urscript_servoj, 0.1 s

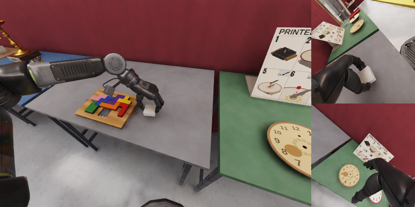R joints 31 113 32 115 -66 89 -145, 366 -346 1093, 0 0 -100, 100 0 0, 96, tips 15 -12 123, 21 106 124, 4 106 125, -13 107 122, -28 104 102. L joints 125 54 -113 103 127 -53 -48, 499 167 823, 0 0 -100, -12 99 0, 44, tips 15 -14 124, 24 -74 125, 6 -73 125, -9 -40 59, -21 -40 53. Torso joints 130. Base. Head 17 33. Camera 203 25 1200, 64 25 -73, 29 -95 -8
servoj([0.5445, 1.9795, 0.5517, 2.0075, -1.1511, 1.5551, -2.5269]) # right
rq_move(0) # right
set_thumb([0.015, -0.012, 0.123]) # right
set_index([0.021, 0.106, 0.124]) # right
set_middle([0.004, 0.106, 0.125]) # right
set_ring([-0.013, 0.107, 0.122]) # right
set_little([-0.028, 0.104, 0.102]) # right
servoj([2.1810, 0.9416, -1.9691, 1.8021, 2.2213, -0.9337, -0.8351]) # left
rq_move(138) # left
set_thumb([0.015, -0.014, 0.124]) # left
set_index([0.024, -0.074, 0.125]) # left
set_middle([0.006, -0.073, 0.125]) # left
set_ring([-0.009, -0.040, 0.059]) # left
set_little([-0.021, -0.040, 0.053]) # left
set_torso([0.130])
set_base([0.000, 0.000, 0.0000])
set_head([0.3016, 0.5803])

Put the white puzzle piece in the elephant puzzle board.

servoj([0.5447, 1.9813, 0.5532, 2.0054, -1.1493, 1.5555, -2.5277]) # right
servoj([2.2041, 1.0675, -1.9349, 1.7697, 2.2710, -1.1025, -0.9854]) # left
rq_move(177) # left
set_thumb([0.016, -0.034, 0.121]) # left
set_index([0.023, -0.065, 0.124]) # left
set_middle([0.006, -0.064, 0.123]) # left
set_ring([-0.010, -0.041, 0.057]) # left
set_little([-0.021, -0.041, 0.051]) # left
set_base([0.000, 0.000, 0.0001])
